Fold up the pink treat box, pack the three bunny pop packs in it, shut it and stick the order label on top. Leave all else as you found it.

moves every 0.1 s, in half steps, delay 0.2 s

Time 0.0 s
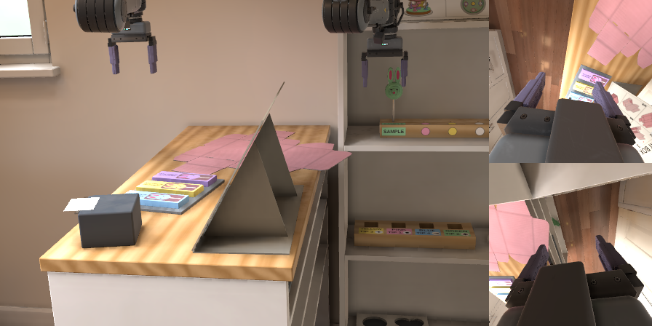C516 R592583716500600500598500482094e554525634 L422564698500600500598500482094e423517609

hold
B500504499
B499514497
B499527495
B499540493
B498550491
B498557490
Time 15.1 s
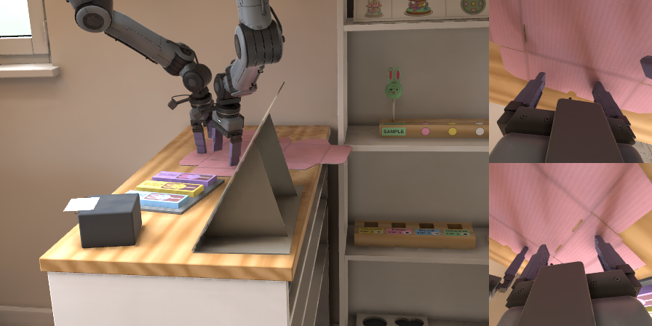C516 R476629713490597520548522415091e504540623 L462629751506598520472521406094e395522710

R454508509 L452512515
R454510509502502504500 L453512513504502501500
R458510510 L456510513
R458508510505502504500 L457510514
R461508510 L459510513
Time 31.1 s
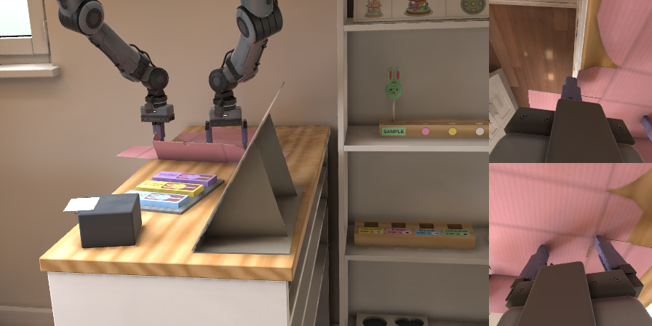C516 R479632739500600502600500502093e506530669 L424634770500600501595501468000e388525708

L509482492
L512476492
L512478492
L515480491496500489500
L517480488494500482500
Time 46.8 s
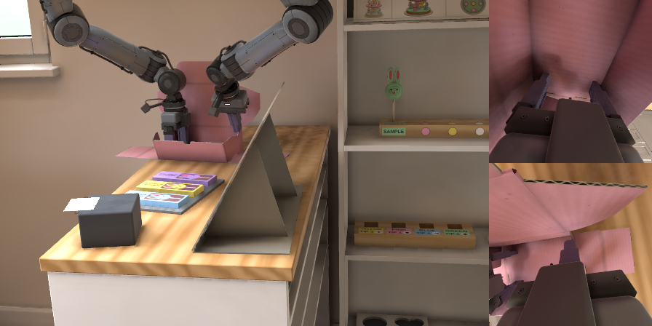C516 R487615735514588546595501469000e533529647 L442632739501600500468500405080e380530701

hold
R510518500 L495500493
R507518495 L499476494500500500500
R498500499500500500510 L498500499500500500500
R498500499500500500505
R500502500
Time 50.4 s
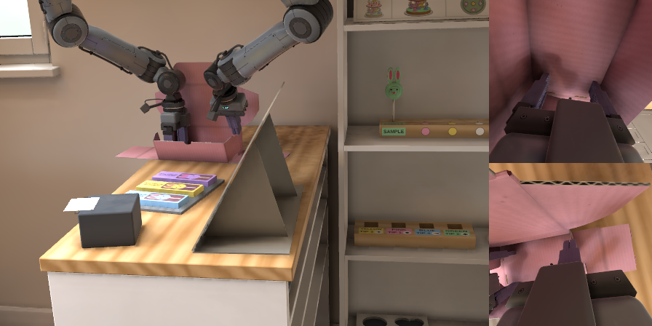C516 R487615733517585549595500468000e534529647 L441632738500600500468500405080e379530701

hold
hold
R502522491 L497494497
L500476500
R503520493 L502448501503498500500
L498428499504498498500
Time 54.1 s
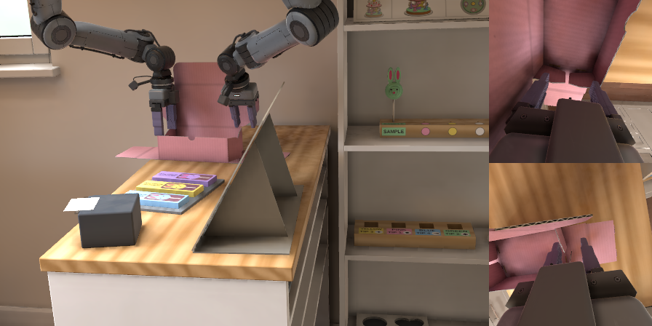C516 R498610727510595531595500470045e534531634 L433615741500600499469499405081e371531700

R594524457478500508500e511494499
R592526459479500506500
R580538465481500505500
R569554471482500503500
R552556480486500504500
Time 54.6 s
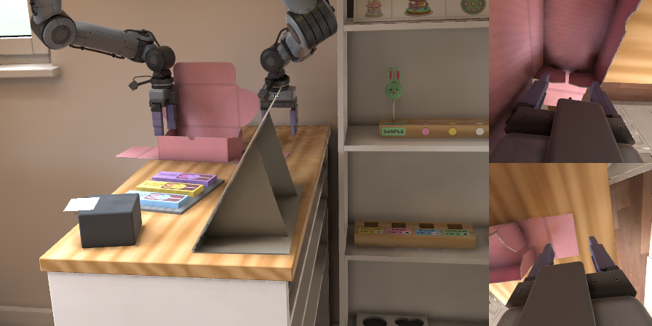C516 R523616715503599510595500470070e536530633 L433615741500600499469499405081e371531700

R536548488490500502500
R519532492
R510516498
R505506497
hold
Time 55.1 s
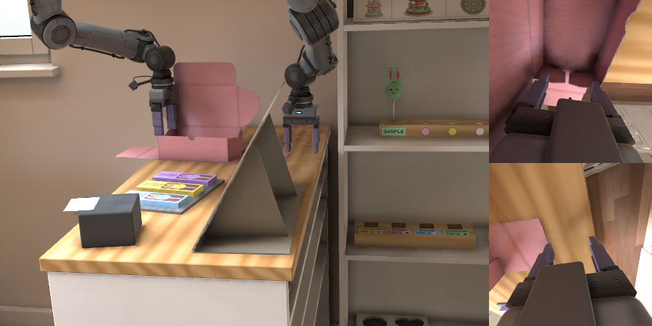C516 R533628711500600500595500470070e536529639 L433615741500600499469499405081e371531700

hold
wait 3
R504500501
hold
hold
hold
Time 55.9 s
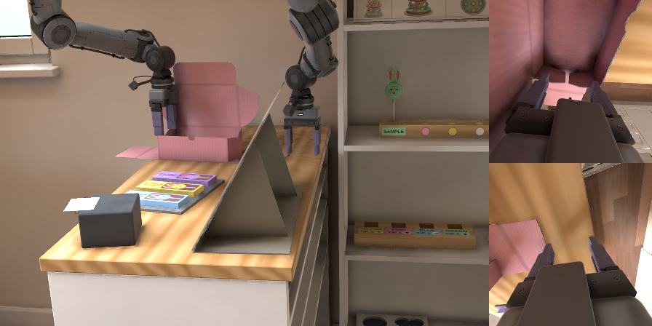C516 R534628711500600501595500470070e536529639 L433615741500600499469499405081e371531700

R499516494497500500500
R498528493
R495524496
R496514499
R492506501
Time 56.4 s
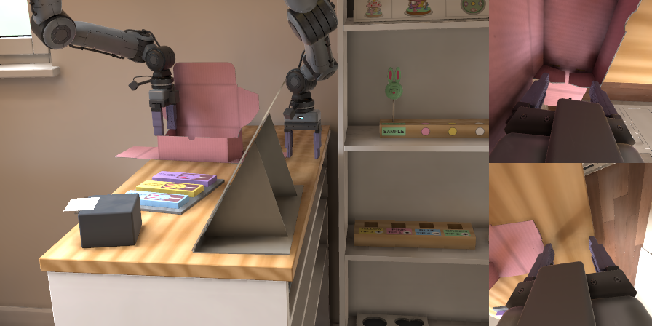C516 R533632711500600499595500470070e535530641 L433615741500600499469499405081e371531700

R485506503
hold
R487504503
R492494501
R493482499499500502500
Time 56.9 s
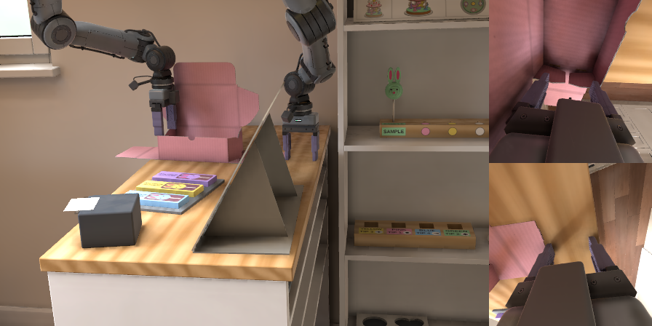C516 R532633711500600500595500470069e534530641 L433615741499600499469499405081e371531700

R490476500502500507500
R486478501504500514500
R483480502505500519500
R480480502507500523500
R478482505507500523500
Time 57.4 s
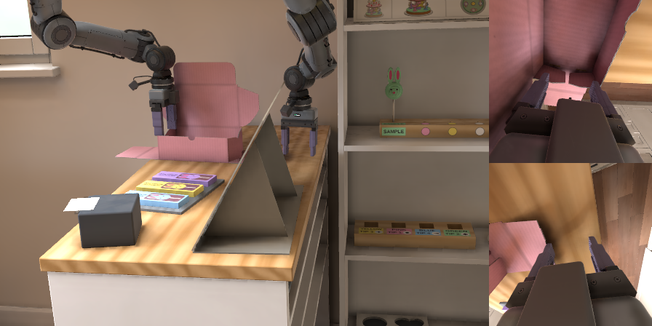C516 R530628712494600501595506469069e535530639 L433615741499600499469499405081e371531700

R475484505507500523500
R471486507508500525500
R465490508507500523500
R457496512504500514500
R452506515502500501500
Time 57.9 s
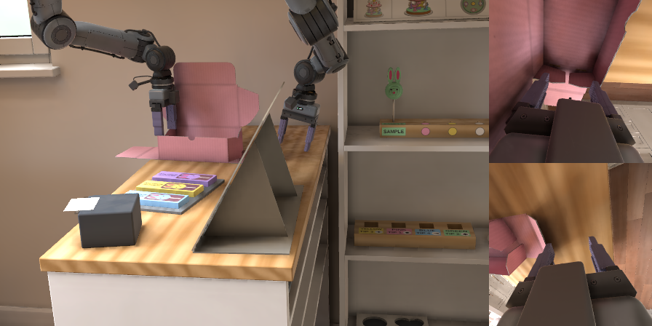C516 R523623714471595508591530471069e535530639 L433615741500600499469499405081e371531700

R463524511497500487500
R483536505493500477500
R501532498490500471500
R504526495490500471500
R508512496494500479500
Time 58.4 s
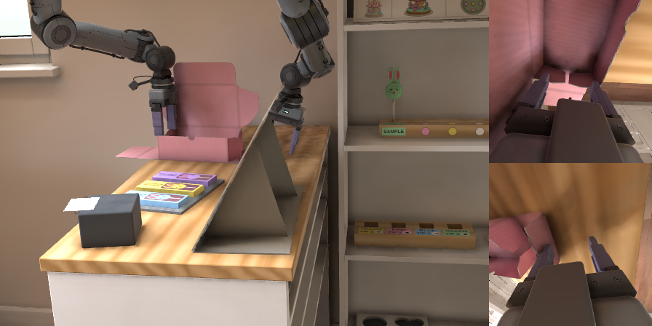C516 R516628716480598506593521470069e530532642 L433615741500600499469499405081e371531700

R504504498496500489500
R503502500
hold
hold
hold
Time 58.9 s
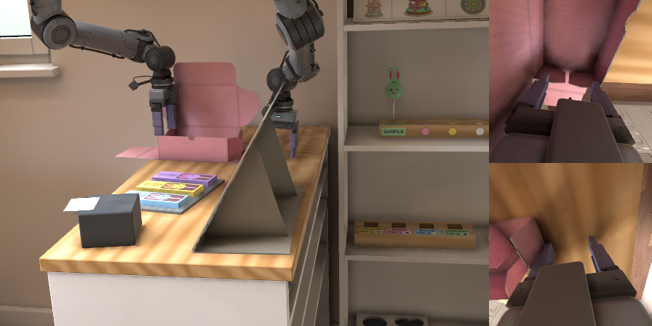C516 R517630716493600501595507469070e529532643 L433615741500600499469499405081e371531700

R501506498498500493500
R501512498496500486500
R498514499496500489500
R496512499
R492508501
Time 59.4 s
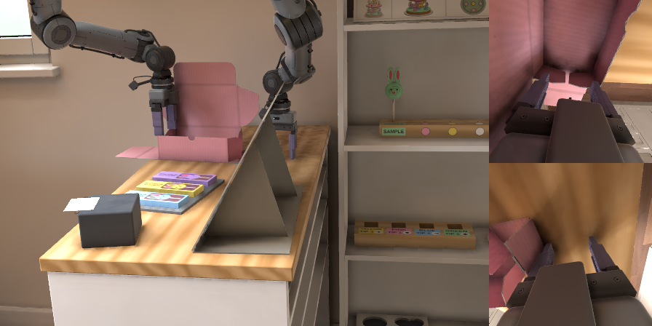C516 R516633716500600499595500469069e527533644 L433615741500600499469499405081e371531700

R486506501
R485506503
R489504501
R489492501
R490478500
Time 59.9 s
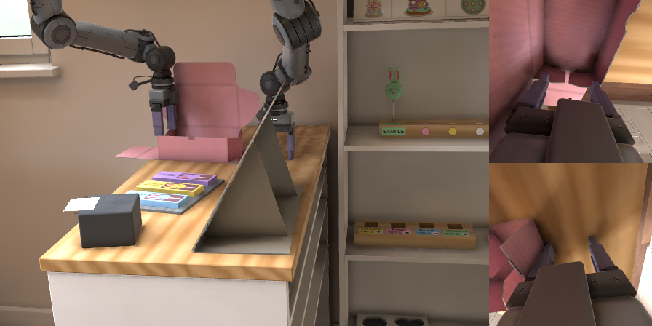C516 R515633716500600499595500469068e527533645 L433615741499600499469499405081e371531700

R492470501 L499522494
R487470503502498501500
R482472503504500508500
R476472504504500514500
R471474507506498518500
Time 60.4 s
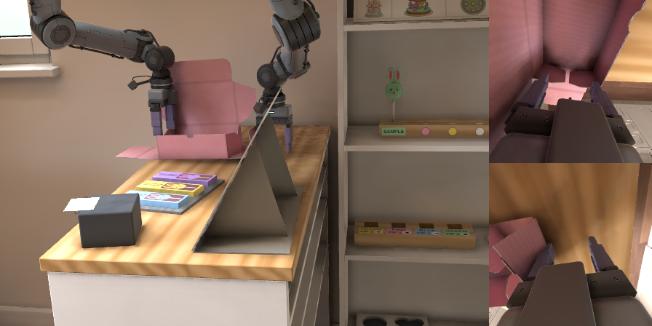C516 R514625717498600500595501469067e526533643 L432616742498600499469499405082e370531700

R464476509506498521500
R457476512506500521500
R449480515508500519500
R441480519506498515500
R431480519
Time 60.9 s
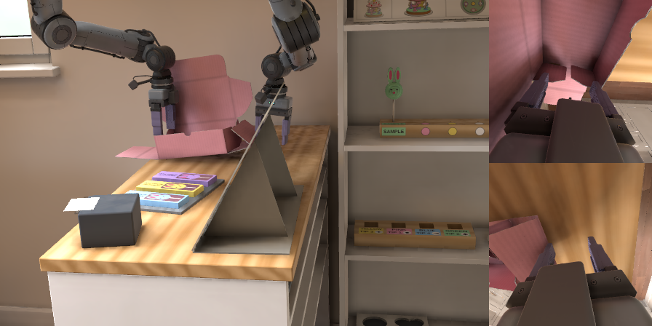C516 R510619719487599504594513469066e525534641 L433615742498600499469499405084e371531700

R429476517507498511500
R450474511510500510500
R460480511514498514500
R449492515516498515500
R449506513515500507500
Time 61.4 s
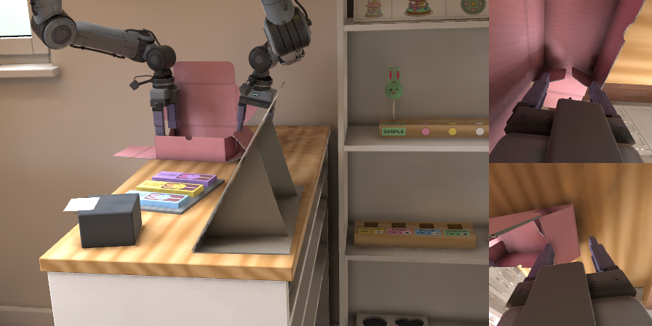C516 R496613723479597511593524471070e521536640 L434615742500600500469500405079e370531700

R454518512513500497500
R464528509513502484500
R476530511514504476500
R487526510515506471500
R497522513517506470500
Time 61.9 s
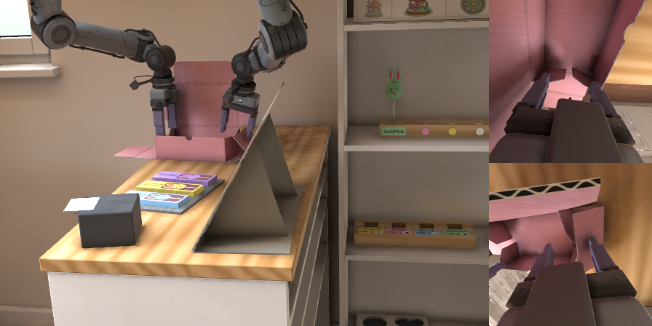C516 R485618728486596524594521474070e519537636 L434615742500600500470500405079e370531700

R503520513515506471500
R506516512514506473500
R505510507509504482500
R503504503506502492500
hold
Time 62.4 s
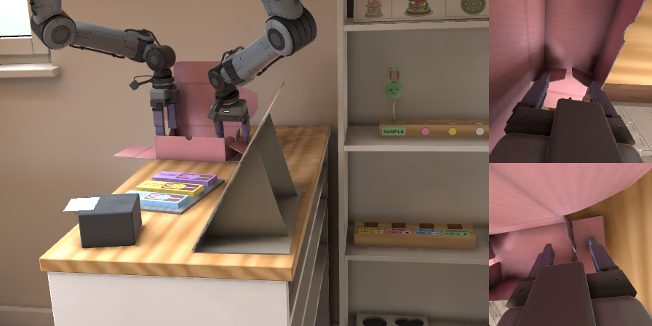C516 R485622731511593536595500470070e523535641 L434615742500600500470500405079e370531700

hold
R500502497
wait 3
R498502496
R497504495
hold
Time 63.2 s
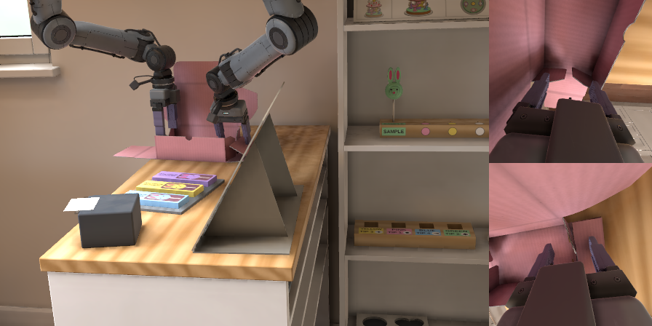C516 R485622732512592537595500470070e524535641 L434615742500600500470500405079e370531700

R498502496
hold
hold
R499478494496502502500 L488524490
R502456491493502502500 L481524492
R504446488490502502500 L475524495
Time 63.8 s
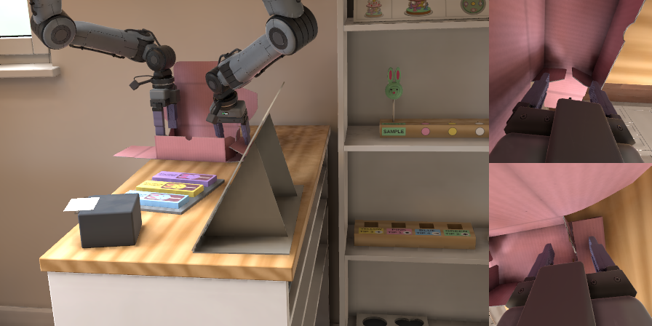C516 R485619731511593535595500469070e524535641 L434615742501600500470500405079e370531700

R505444484488502506500 L474524497
R515440481485500506500
R532444477481500505500
R555464470481500505500
R576486464483500505500
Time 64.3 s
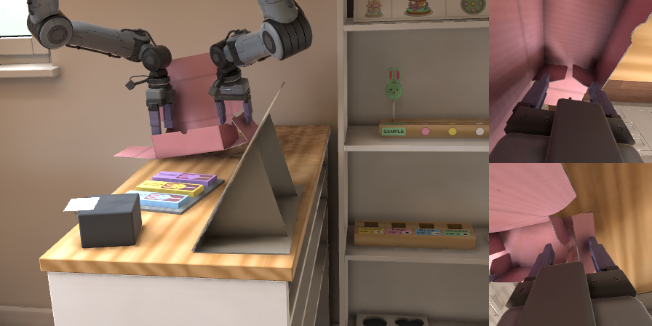C516 R489604727508597524595500469070e517538631 L431615743501600500470500405079e368531700

R586496464485500503500
R587500465486502504500e452508499
R582514466485502506500e463504514
R574526469483500505500e478502524
R554538477485500503500
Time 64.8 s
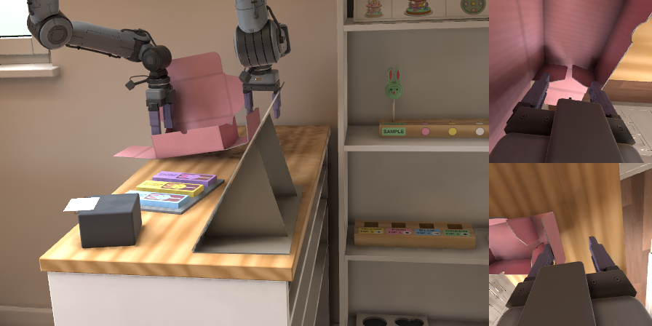C516 R511603718502599510595501468070e502541628 L431615743500600500470500405079e368531700

R538544485487500503500
R526530490492500501500
R511514493494500501500 L493522489
hold
R500502497
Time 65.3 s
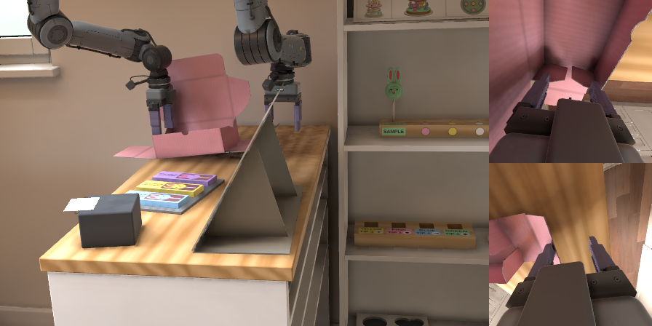C516 R521612714500600500595500469070e504540633 L431615743501600500470500405079e368531700

hold
hold
L497522487
L500522487
L500522487
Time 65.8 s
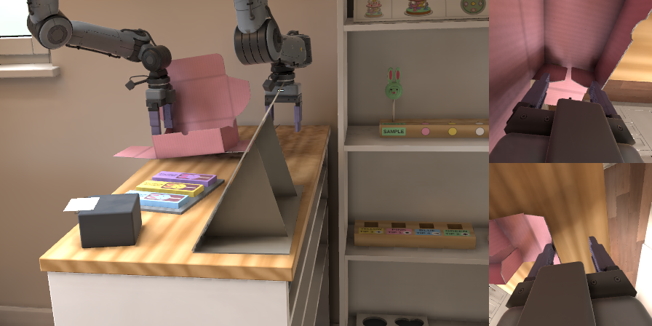C516 R521612715500600499595500469070e504540633 L431615743500600500470501405079e368531700

L500522487
L500524487
L500524487
L497524487
L497524487
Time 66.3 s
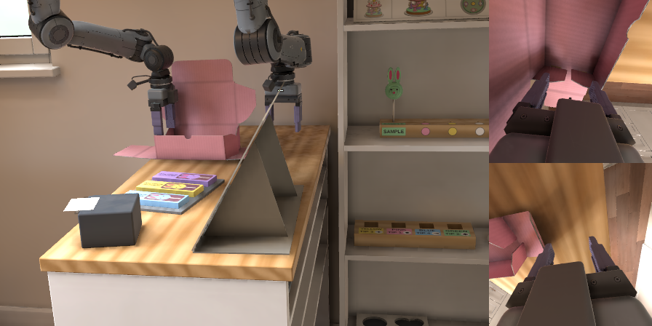C516 R521612714500600499595500469070e504540633 L433615742501600501470501405079e369531700

hold
hold
hold
R497516500504500514500
R493530502510500529500
R489534501512500533500
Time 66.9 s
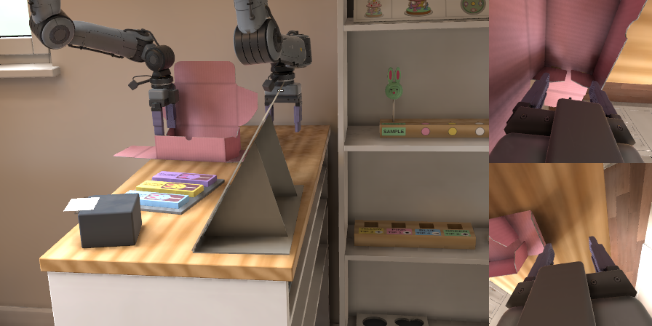C516 R521612715498600500595501469070e503540634 L433615742500600501470501405079e370531700

R485534503512500530500
R475536505508500522500
R467536509504500514500
R478538505498500496500
R496540499494500479500
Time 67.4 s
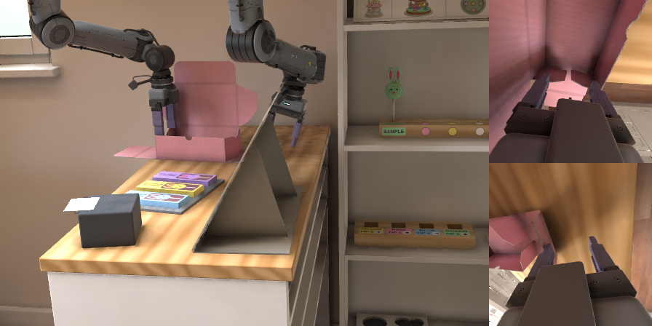C516 R514623717472595509591530470070e501540640 L433615742500600501470501405079e370531700

R504532495491500470500
R505522494490500468500
R504516495491502472500
R501516496495502481500
R500514497498500490500
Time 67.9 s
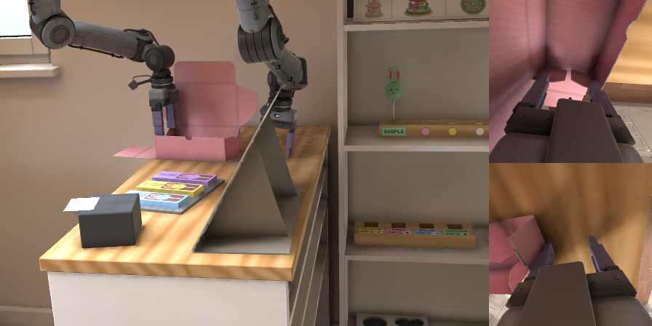C516 R514630717493600502595507469070e508540636 L433615742500600501470501405079e370531700

R498510499
R500506497
hold
hold
R497502497
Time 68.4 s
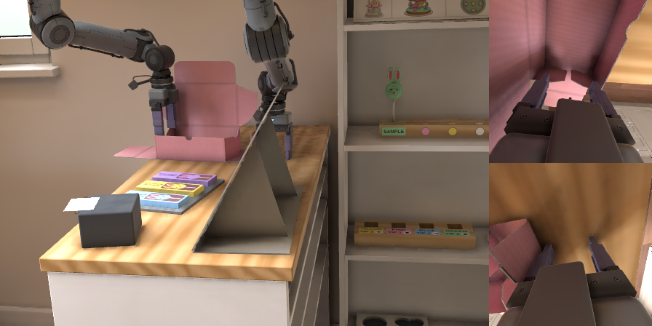C516 R514633717500600500595500468070e509539637 L433615742500600501470501405079e370531700

R494500501500498500500
R490500502
R490500500
R494500498
R497500497
R497494497
